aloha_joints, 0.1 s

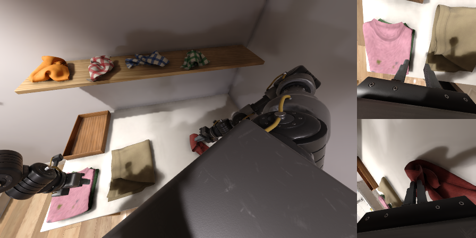R joints 55 79 -123 122 8 -18 -37, 321 -363 847, 44 41 -80, -58 -55 -60, 5. L joints 89 37 -112 118 -65 -18 -41, 454 229 933, 12 -7 -99, -49 -87 0, 40. Torso joints 833. Base. Head -38 52. Camera 109 -46 1522, 49 -38 -79, -62 -79 0
[1.548, 0.645, -1.959, 2.067, -1.131, -0.311, -0.714, 0.36, 0.960, 1.386, -2.141, 2.133, 0.140, -0.306, -0.641, 0.05, 0.833, 0.000, 0.000, 0.000, -0.664, 0.907]

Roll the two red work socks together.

[1.548, 0.644, -1.959, 2.067, -1.131, -0.311, -0.713, 0.36, 0.833, 1.370, -2.168, 2.061, 0.397, -0.167, -0.717, 0.04, 0.833, 0.000, 0.000, -0.001, -0.663, 0.907]
